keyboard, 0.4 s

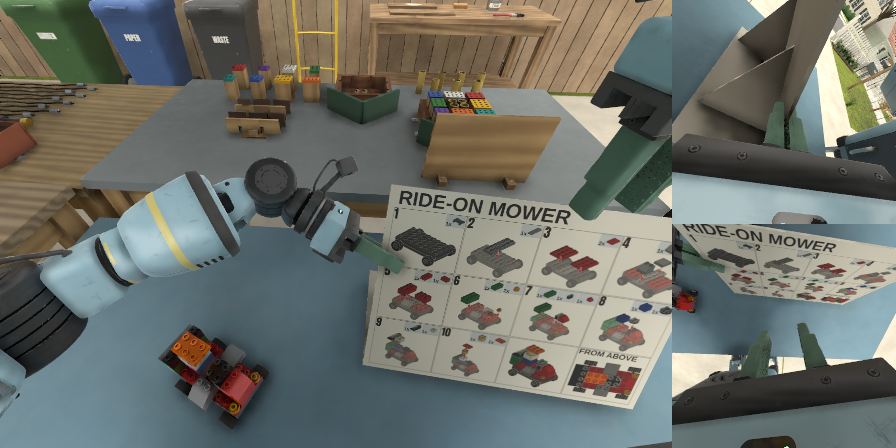R 226 156 181, 0 100 0, 98 0 20, 35. L 85 348 260, 86 39 -33, -11 -50 -86, 3. Base. Head -7 46. Camera 1297, 0 72 70, 100 0 0

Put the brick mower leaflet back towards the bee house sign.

L> a3 f36 w11 q1 x3
